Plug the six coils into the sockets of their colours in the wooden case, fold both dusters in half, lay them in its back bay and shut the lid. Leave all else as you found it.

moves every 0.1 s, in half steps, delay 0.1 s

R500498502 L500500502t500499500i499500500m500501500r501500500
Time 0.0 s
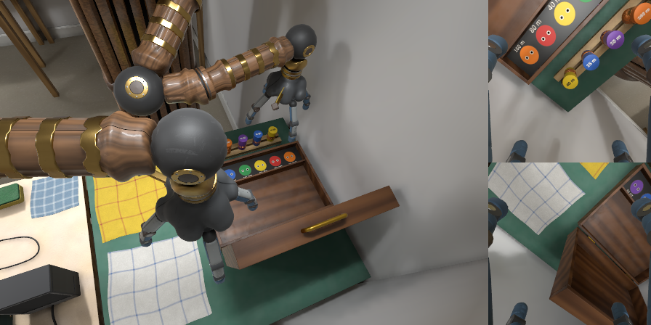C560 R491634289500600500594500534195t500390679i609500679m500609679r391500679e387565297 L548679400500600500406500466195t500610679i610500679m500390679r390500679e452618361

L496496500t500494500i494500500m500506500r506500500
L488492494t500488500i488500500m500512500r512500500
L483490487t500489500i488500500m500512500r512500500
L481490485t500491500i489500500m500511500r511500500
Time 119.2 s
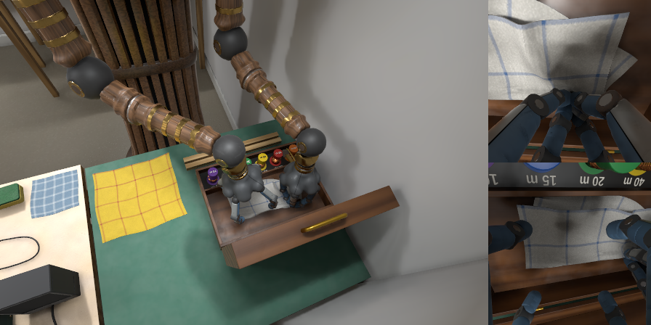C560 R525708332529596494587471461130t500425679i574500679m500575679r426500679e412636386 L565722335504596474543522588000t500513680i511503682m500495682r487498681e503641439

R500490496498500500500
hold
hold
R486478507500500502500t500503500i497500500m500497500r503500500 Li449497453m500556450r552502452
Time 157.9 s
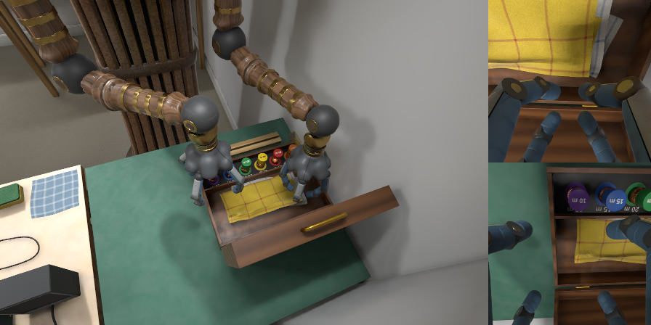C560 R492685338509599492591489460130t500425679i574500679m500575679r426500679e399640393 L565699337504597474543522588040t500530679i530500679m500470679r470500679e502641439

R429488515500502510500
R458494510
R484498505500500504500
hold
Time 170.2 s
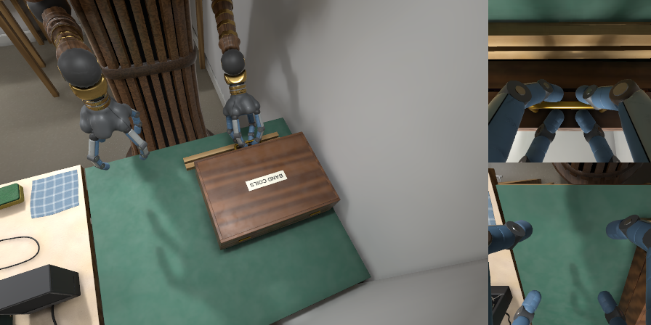C560 R424681361503600492591494459130t500425679i574500679m500575679r426500679e367632452 L524707387524573436548548573030t500525679i525500679m500475679r475500679e486614525

L500510502498500498500
L498510500498500498500
L498508500498500500500i500501500
Lt500501501i501501500
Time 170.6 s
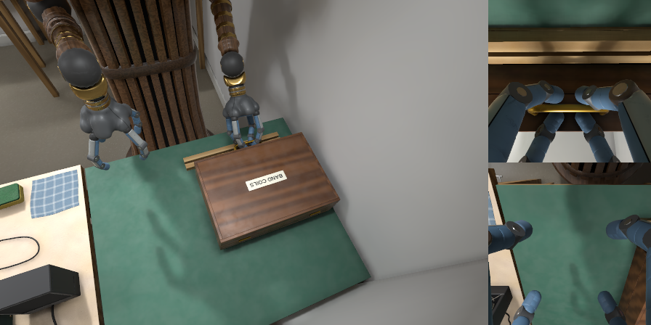C560 R424681361503600492591494459130t500425679i574500679m500575679r426500679e367632452 L523709387524572435548549573029t500524678i523499679m500475679r475500679e485614524

hold
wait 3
L500502500
L500502498
hold
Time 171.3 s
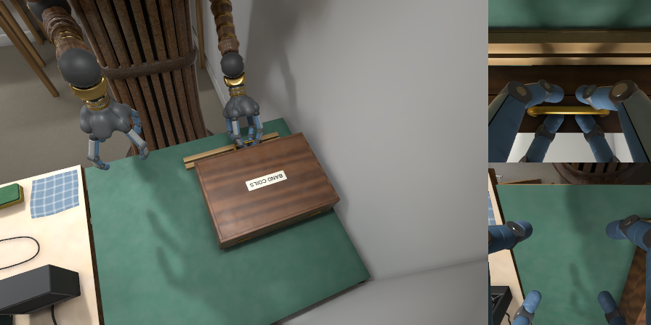C560 R424681361503600492591494459130t500425679i574500679m500575679r426500679e367632452 L524710387524572435548549572030t500525679i524500679m500475679r475500679e486614524

hold
L493482514t500503500i503500500m500497500r497500500
L487464531t500505500i505500500m500495500r495500500
L482446545502500500500i505500500
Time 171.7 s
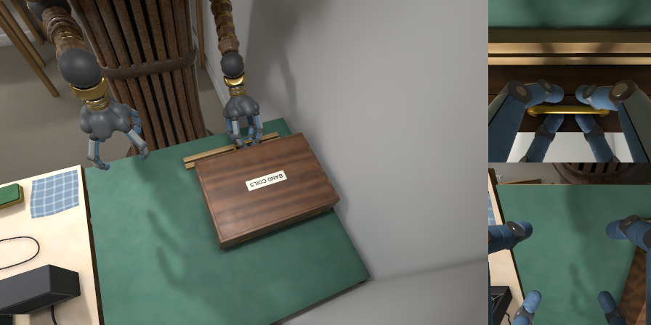C560 R424681361503600492591494459130t500425679i574500679m500575679r426500679e367632452 L523709388524572435548549573031t500525679i525500679m500475679r475500679e485613525

L480434551506502500500
L484428543516502505500
L489426530526500509500
R500500498502500500500 L493430518530500511500
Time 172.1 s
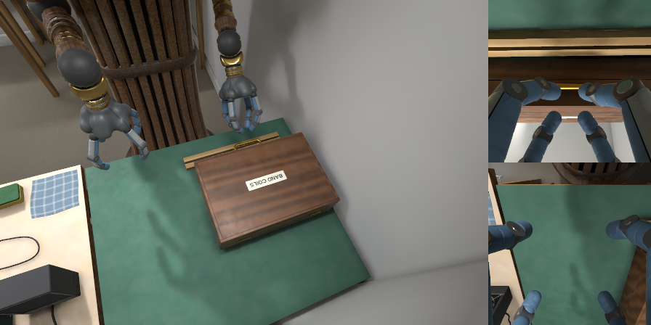C560 R424681361503600492591494459130t500425679i574500679m500575679r426500679e367632452 L519695398523576439548546575039t500530679i529500679m500471679r470500679e485602535

L496440512530500511500
L496452508526500509500
L496462506520500507500
L496480502
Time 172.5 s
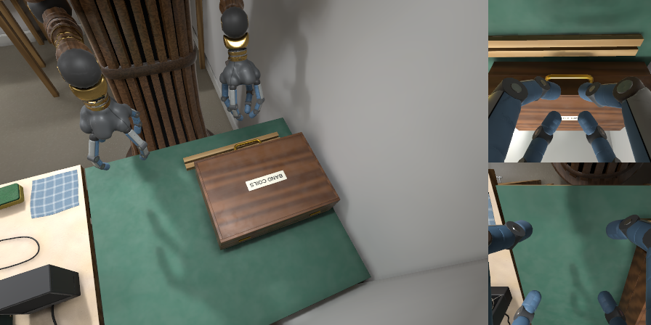C560 R424681361503600492591494459130t500425679i574500679m500575679r426500679e368632452 L518682403516588456545533583040t500530679i530500679m500470679r470500679e492604535

L498494500504500500500
hold
hold
hold
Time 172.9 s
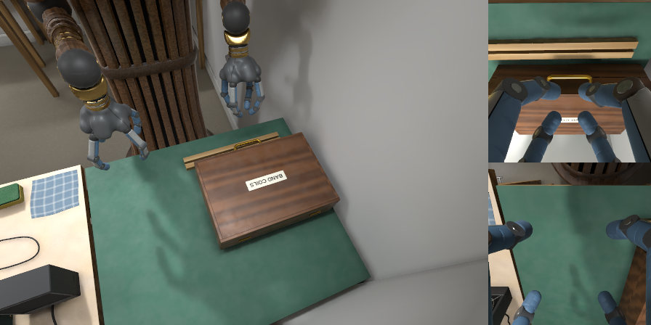C560 R424681361503600492591494459130t500425679i574500679m500575679r426500679e368632452 L517680403515591460544530584040t500530679i530500679m500470679r470500679e493606534

hold
L500500498
hold
L500500498
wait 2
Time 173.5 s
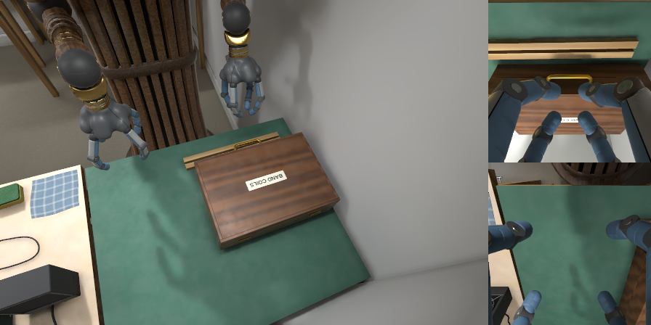C560 R424681361503600492591494459130t500425679i574500679m500575679r426500679e368632452 L517680403515591460544530584040t500530679i530500679m500470679r470500679e493606533

hold
hold
hold
hold
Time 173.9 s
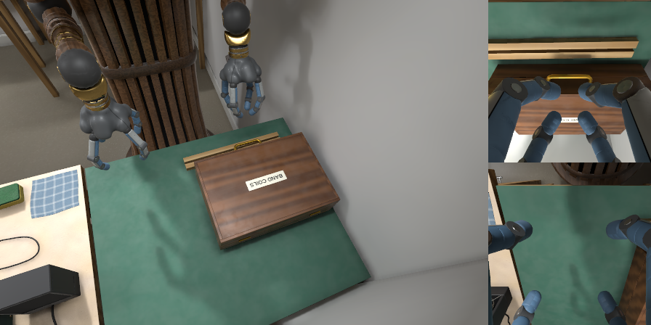C560 R424681361503600492591494459130t500425679i574500679m500575679r426500679e368632452 L517680403515591460544530584040t500530679i530500679m500470679r470500679e493606533

done
